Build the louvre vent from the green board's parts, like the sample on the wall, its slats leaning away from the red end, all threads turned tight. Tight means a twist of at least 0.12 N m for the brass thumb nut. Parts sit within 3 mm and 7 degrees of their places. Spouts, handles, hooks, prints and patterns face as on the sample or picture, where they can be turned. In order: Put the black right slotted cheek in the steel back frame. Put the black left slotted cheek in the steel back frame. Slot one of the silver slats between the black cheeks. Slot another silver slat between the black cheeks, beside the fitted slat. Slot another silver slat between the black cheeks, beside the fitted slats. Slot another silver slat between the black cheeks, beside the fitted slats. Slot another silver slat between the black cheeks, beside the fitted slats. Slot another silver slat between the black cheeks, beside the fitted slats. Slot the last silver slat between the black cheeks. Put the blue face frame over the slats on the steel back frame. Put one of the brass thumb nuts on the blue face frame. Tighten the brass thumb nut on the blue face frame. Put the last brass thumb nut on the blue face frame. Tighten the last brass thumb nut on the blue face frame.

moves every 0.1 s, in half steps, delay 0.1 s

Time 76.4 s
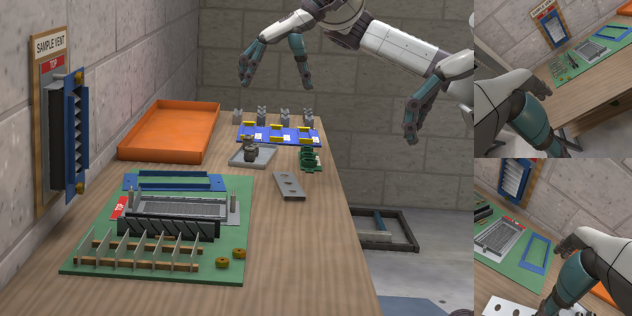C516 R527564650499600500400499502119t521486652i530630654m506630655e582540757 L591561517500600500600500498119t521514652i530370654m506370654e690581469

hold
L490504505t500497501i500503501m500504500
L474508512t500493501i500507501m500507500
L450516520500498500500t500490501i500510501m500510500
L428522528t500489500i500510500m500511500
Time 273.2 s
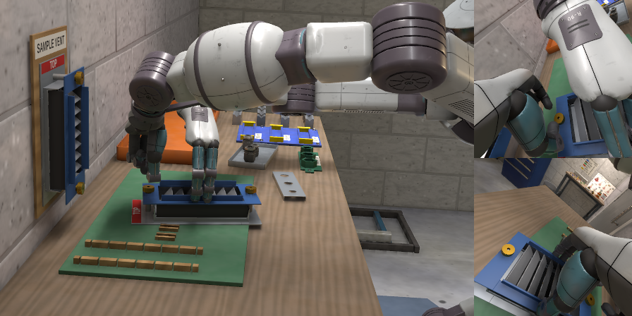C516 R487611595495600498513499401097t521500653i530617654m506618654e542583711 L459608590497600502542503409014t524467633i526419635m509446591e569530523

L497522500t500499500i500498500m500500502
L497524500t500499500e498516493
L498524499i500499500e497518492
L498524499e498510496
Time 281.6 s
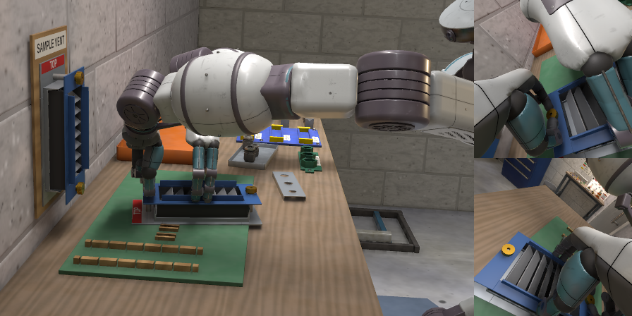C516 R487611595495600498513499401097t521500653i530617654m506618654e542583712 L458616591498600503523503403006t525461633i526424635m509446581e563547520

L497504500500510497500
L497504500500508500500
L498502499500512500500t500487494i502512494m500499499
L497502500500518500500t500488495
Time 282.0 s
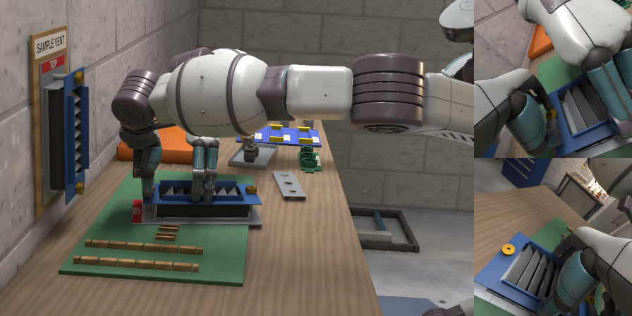C516 R487611595495600498513499401097t521500653i530617654m506618654e542583712 L459616591498600503515503401006t525461633i526424635m509445579e562549522

L497504500500524500500t501487495i503513494
L497504500500526500500t501486494i503515493e482518521
L497504500498526499500t501484493i503516492
L497502500498526499500
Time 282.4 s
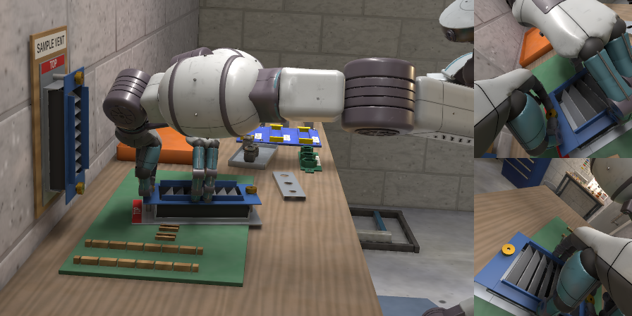C516 R487611595495600499513499401097t521500653i530617654m506618654e542583712 L459616591498600503499503400006t526461633i527424635m509444578e558552526

L497502500501526498500
L497504500501524498500
L497504500498520499500e487512524
hold
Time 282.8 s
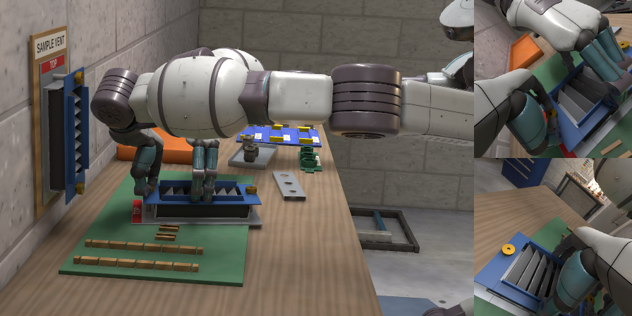C516 R487611595495600499513499401097t521500653i530617654m506618654e542583712 L459616591499600504482503402006t526460633i526424635m509444578e554554532

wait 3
Lt500492497i502509496
Lt500499500i500501500
Lt500501500i500499500
hold
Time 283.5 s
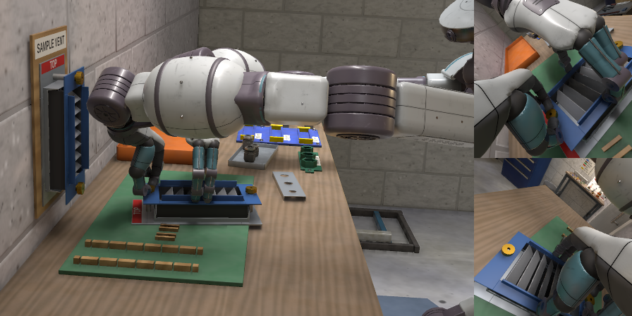C516 R487611595495600498513499401097t521500653i530617654m506618654e542583712 L459616591500600503479503402009t527463633i526421635m509444578e554554532

Lt500501499i500500499
Li500500499
Lt500503500i500497499
Li500497500
hold
Lt499500500m500501506
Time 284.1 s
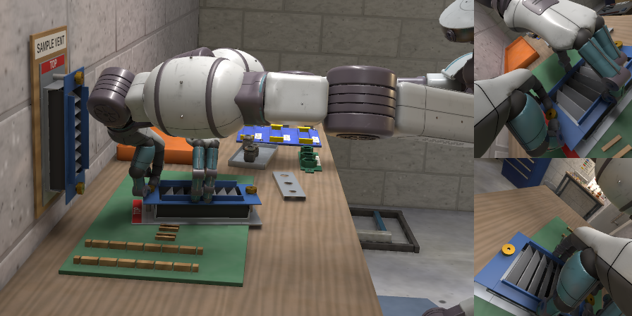C516 R487611595495600498513499401097t521500653i530617654m506618654e542583712 L459616591500600503479503402013t527465633i526419635m509444579e554554532

L496500499t498500500m500500507
L496498499m500500507
L497498500m500500507
Lm500501506
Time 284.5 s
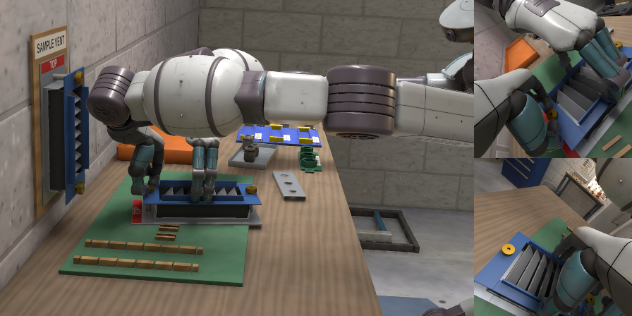C516 R487611595495600499513499401097t521500653i530617654m506618654e542583712 L459615591500600503479503402013t525465633i526419635m509445588e554554532

Lm500501506
hold
hold
L498504499500496500500
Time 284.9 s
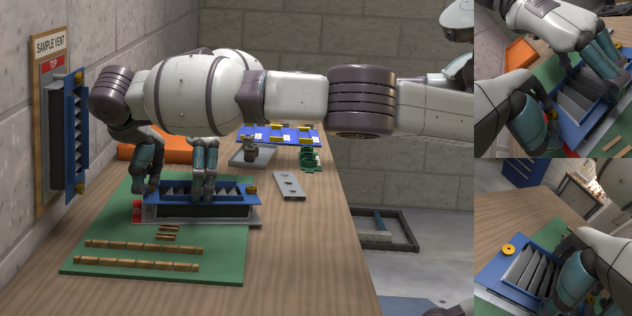C516 R487611595495600498513499401097t521500653i530617654m506618654e542583712 L459615591500600503479503402012t525465633i526419635m509446593e554554532

L498504499500490500500
L497502497500482500500
L497504497500476500500
L497504497500472500500
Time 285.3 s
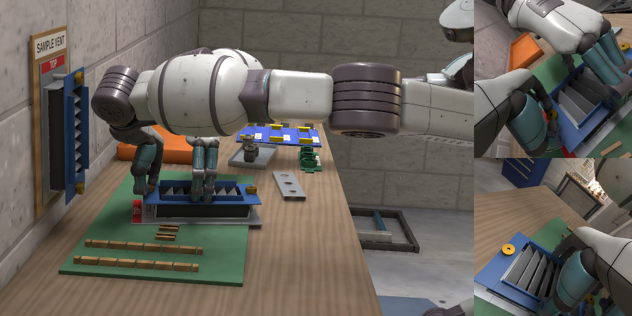C516 R487611595495600499513499401097t521500653i530617654m506618654e542583712 L459615591499600502491502400012t525465633i526418635m509446593e557552528

L497502500502468501500e526492461
L498502499502466501500
L498504499500468500500
L498504499500472500500
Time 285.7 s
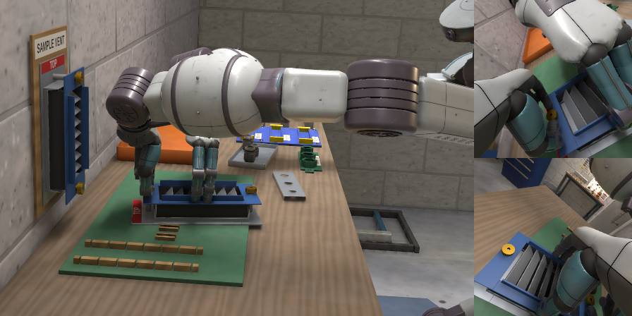C516 R487611595495600498513499401097t521500653i530617654m506618654e542583712 L459615591499600502515502401012t525465633i526418635m509446593e562549522

L497504500502476501500
L497506497502480501500
L497506497500486500500
hold
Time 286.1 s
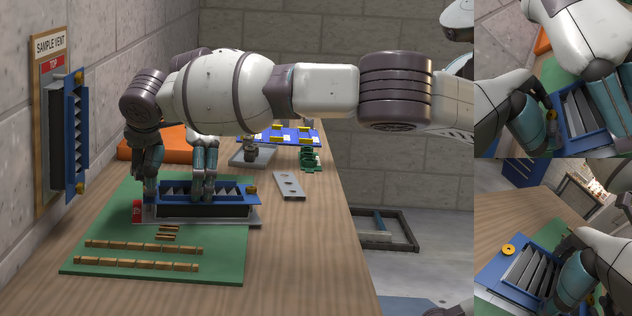C516 R487611595495600498513499401097t521500653i530617654m506618654e542583712 L459616591498600502530503405012t525465633i526418635m509446593e565546518

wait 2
Lt499497500i500503500
Lt499495500i500505500
L497504500
Lt500502500i500505500
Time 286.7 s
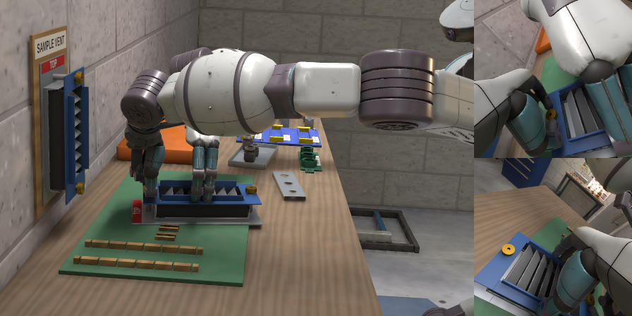C516 R487611595495600498513499401097t521500653i530617654m506618654e542583712 L459616591498600502530503405008t524462633i526422635m509446593e565546518

Lt501496498i501506497m500500498
Lt502487494i503512493m500501496
Lt502480491i503517490
Lm500500496
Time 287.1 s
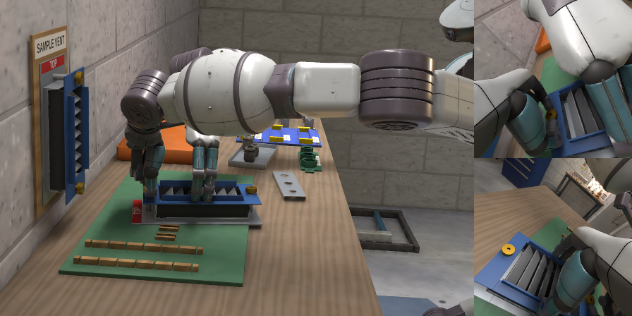C516 R487611595495600499513499401097t521500653i530617654m506618654e542583712 L459616591498600502530503405005t524461632i527424634m509446589e565546518

L497500500500506500500t502481492i503518492m500500496
L497500500500518500500m500500496
L496502502500526500500m500500496
L496504502501528498500i504518490m500500496e479524521
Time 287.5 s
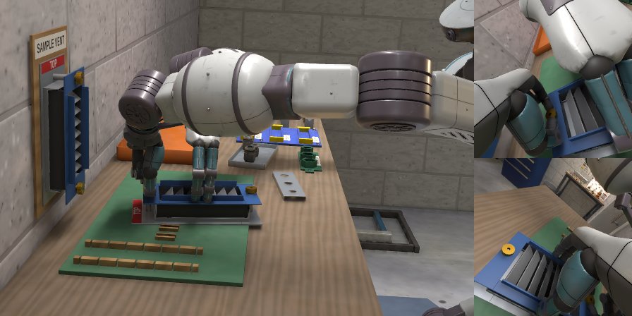C516 R487611595495600499513499401097t521500653i530617654m506618654e542583712 L459616591498600502520503402005t525461633i526424635m509446585e563548520

L497502500501524498500
L497504500500516500500m500500496
L499502502498512499500
L500502500498512499500
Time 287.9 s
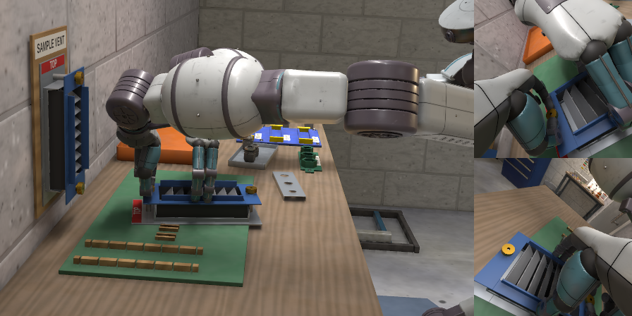C516 R487611595495600499513499401097t522500653i530617654m506618654e542583712 L459616591498600503507503400005t525460633i529424635m509446580e560551523

L497504500500496500500m500498499
hold
L498502499
hold
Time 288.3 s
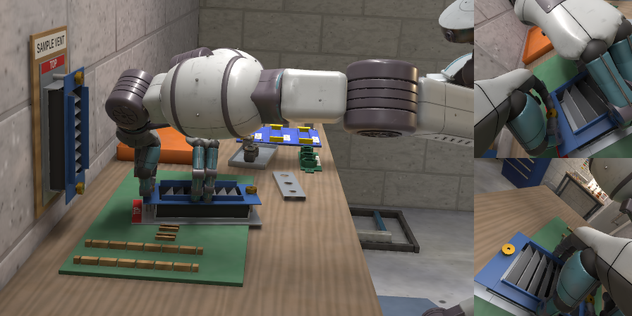C516 R487611595495600499513499401097t522500653i530617654m506618654e542583712 L459616591498600503509503400006t525460633i529424635m509444579e560551523

hold
Lt501490496i500511495
Lt500499500i500501500
Lt500501500i501500500
Li501500500
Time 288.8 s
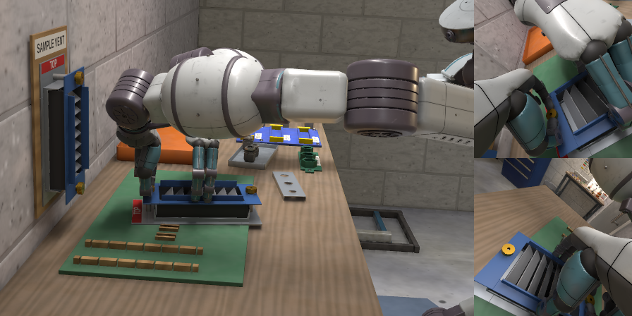C516 R487611595495600499513499401097t522500653i530617654m506618654e542583712 L459616591498600503509503400009t525462633i529422636m509444579e561550523

Lt500500499i500500499
Lt500501499i500499499
Lt500503500i500497499
Lt500503500
hold
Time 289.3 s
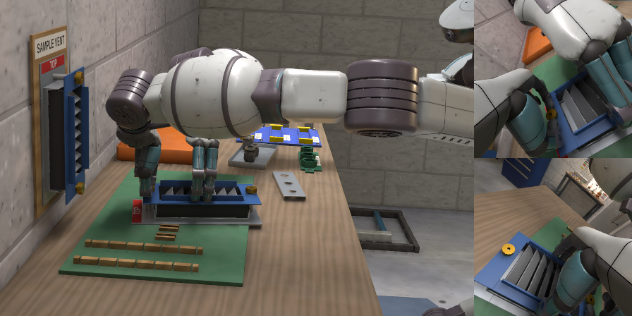C516 R487611595495600499513499401097t522500653i530617654m506618654e542583712 L459616591498600503509503400013t525465633i529419635m509444579e560551523

Lt499500500i498499500m500501506
Li497499500m500500507
L496498499m500500507
Lm500500507
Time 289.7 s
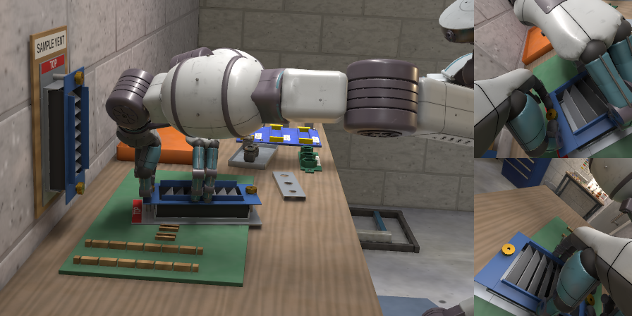C516 R487611595495600499513499401097t522500653i530617654m506618654e542583712 L459616591498600503509503400013t524465633i527419635m509445586e560550523

L497500500m500501506
Lt500500501m500501505
hold
hold
R497520500t500516501i500490501m500494500 L498486499t500501500i499499501m500500501
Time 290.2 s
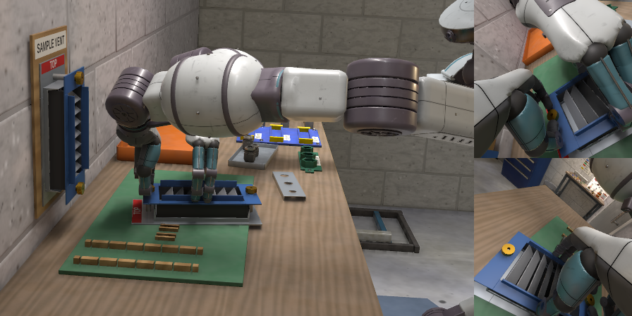C516 R487611595495600499513499401097t522500653i530617654m506618654e542583712 L459615591498600503509503400013t524465633i526419635m509446592e560550523

R497518500t500501500i500499500m500499500 L498466496t500502500i499498501
R496516502t500499500i500501500m500501500 L506448481500494500500t500506500i499495500
R496514502 L516440461500488500500t500508500i499492500e533470465
R499510502t500499500i500501500m500501500 L528440437498480499500t499510502i498490502e550470446
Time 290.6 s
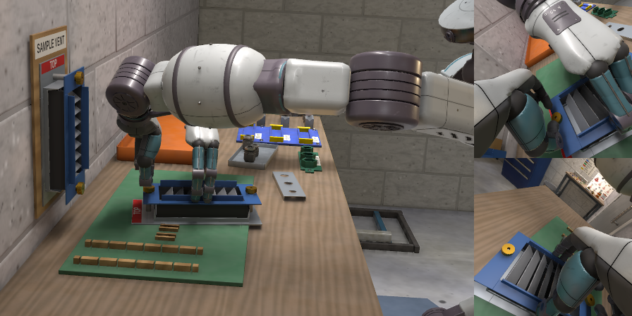C516 R487611596496600498513499401100t522499653i530619654m506619653e542584712 L460607589498600503512503401018t524469633i525415635m509446593e565545520

R500508500m500502500 L534446421498474499500t498511508i498490507e565468435
R498504499t500495500i500504500m500505501 L538450417498472499500t497511514i497491512e568470434
R497498500t500492500i500504501m500509501 L538450417498474496500t498510515i498493514e570474441
R499484502t500487498i500506501m499513501 L536454422498476496500t499505510i499497509e562480450
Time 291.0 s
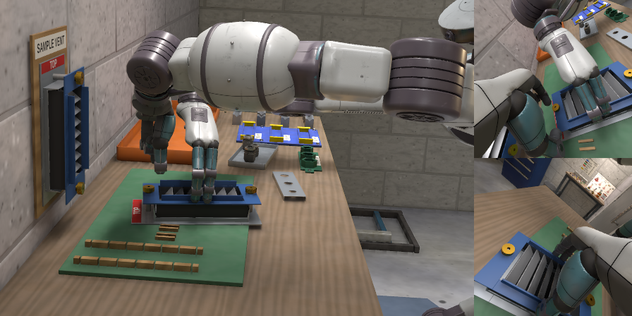C516 R487611595496600499513499401110t521493653i530623654m506624654e542583711 L469593569499600501532502405041t521484647i522400648m509446593e579538506

R502464504t500491498i500505500 L531458431498478499500i499497505
R505444518500506500500t500496499i500504499m500503500 L523468449498482499500t501500501
R514436539500512500500m500498500 L516478466498488499500i500498501
R523440565500518497500t500501500e513470570 L509490487t500502500
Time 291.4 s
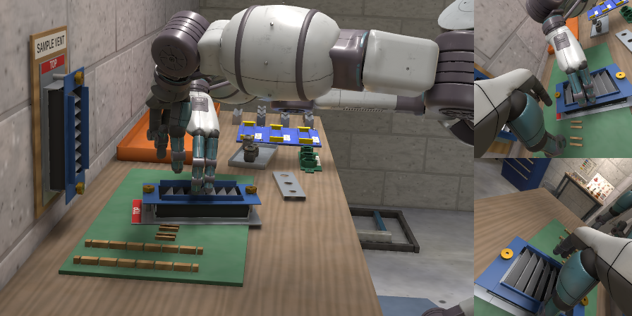C516 R488602598496600499510500401119t521485651i530629654m506632654e542578716 L474586558499600501544501410044t522486652i521397653m509446593e589536499

R528452583501522496500e522472591
R532458589501524496500t500501500e526476595
R533458587500524494500e532478594 L498502499
R531460580500524494500
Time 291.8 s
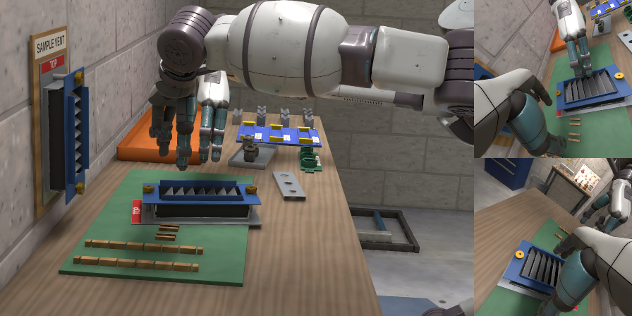C516 R496591618498600500491500400119t521486652i530629654m506630654e548572736 L474585557500600500545500411046t522487652i521397653m509446593e590535499

R526462571500522497500
R519474554500516497500
R512482537500510497500
R505492518
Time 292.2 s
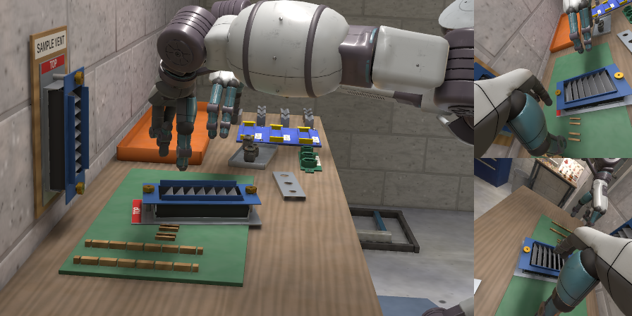C516 R500584630500600499479499402119t521487652i530629654m506630654e553570748 L474585557500600500545500411046t522488652i521397653m509446593e590535498

hold
hold
hold
hold
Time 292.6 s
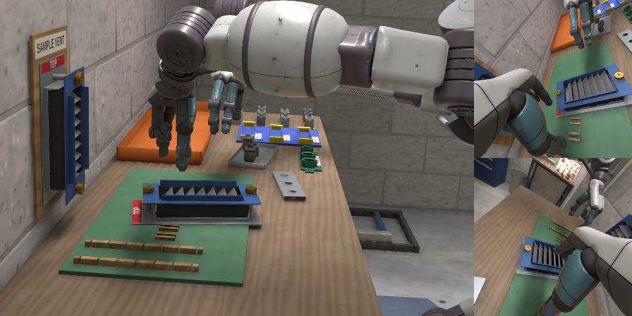C516 R501584630500600499478499402119t521487652i530629654m506630654e553570748 L474585557500600500545500411046t522488652i521397653m509446593e590535498

hold
L502498501
L503498503
hold
hold
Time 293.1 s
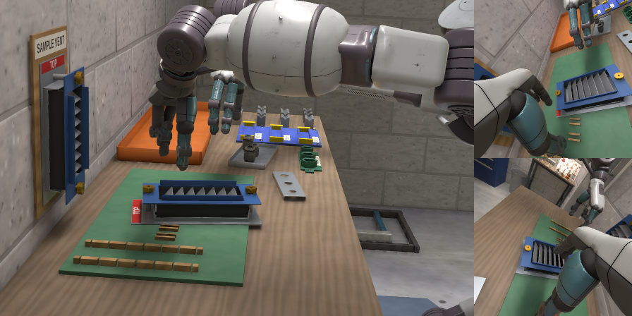C516 R501584630500600499479499402119t521487652i530629654m506630654e553570748 L475585557500600500545500411046t522488652i521397653m509446593e590535498

hold
hold
hold
hold
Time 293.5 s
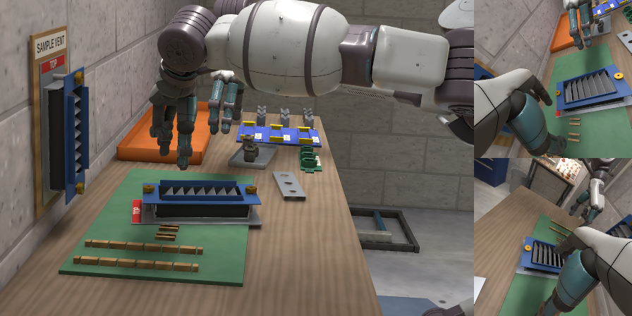C516 R501584630500600499479499402119t521487652i530629654m506630654e553570748 L475585557500600500545500411046t522488652i521397653m509446593e590535498

hold
hold
hold
hold
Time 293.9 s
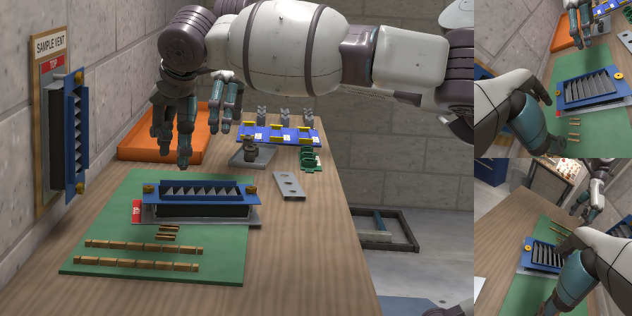C516 R501584630500600499479499402119t521487652i530629654m506630654e553570748 L475585557500600500545500411046t522488652i521397653m509446593e590535498

done
